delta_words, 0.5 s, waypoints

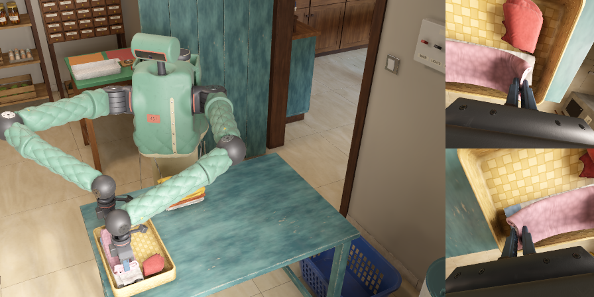R -444 1203 1304, 1 100 0, 43 0 -90, 11. L -353 1204 1111, 0 100 0, 42 0 -91, 7. Base. Camera 1282, 0 54 84, 100 1 0

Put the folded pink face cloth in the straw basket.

R down 15 away 1 tipnear 1 close 5 L down 15 near 1 tipaway 0 close 2 B500500500
